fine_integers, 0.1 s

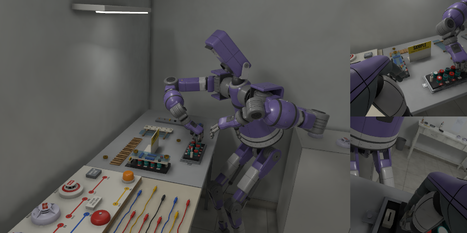R 297 -48 868, -19 -12 -97, -64 77 3, 4, tips 15 33 124, 16 59 125, 7 45 62, -11 43 55. L 361 297 1062, -27 -32 -91, -76 65 0, 96, tips 15 12 123, 21 -106 124, 4 -106 125, -13 -107 122. Base. Camera 1111 1274 1582, -42 -84 -35, -90 43 5
29724,-4847,86834,9986,-27424,712,447,1477,3279,12417,1580,5917,12541,693,4535,6248,-1077,4275,5542,36096,29723,106225,11517,-24811,2584,9600,1502,1200,12308,2110,-10568,12423,398,-10621,12530,-1253,-10690,12154,0,0,0

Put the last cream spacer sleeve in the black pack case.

29739,-4849,86857,9985,-27425,713,777,1476,2974,12416,1480,6219,12538,689,4538,6243,-1080,4278,5535,36085,29745,106250,11517,-24811,2582,9600,1501,1200,12308,2111,-10567,12423,399,-10621,12530,-1255,-10690,12154,0,13,0
